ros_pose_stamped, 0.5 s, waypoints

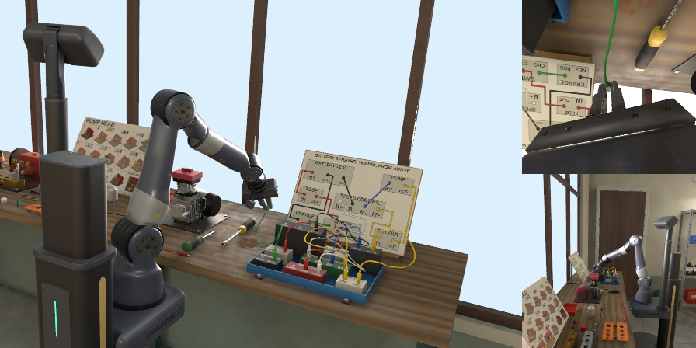R 554 -161 112, 67 -2 -74, -28 92 -28, 10. Base. Camera -975 -823 674, 88 40 -26, 43 -90 7
pose: {position: {x: 0.5544, y: -0.1612, z: 0.1120}, orientation: {x: -0.186, y: 0.915, z: -0.081, w: 0.348}}
gripper: {position: 0.0105}
base: {forward: 0.0000, left: 0.0000, turn_left: 0.000}

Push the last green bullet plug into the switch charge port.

pose: {position: {x: 0.4890, y: -0.2116, z: 0.1733}, orientation: {x: -0.486, y: 0.781, z: -0.235, w: 0.315}}
gripper: {position: 0.0002}
base: {forward: -0.0001, left: -0.0002, turn_left: 0.000}
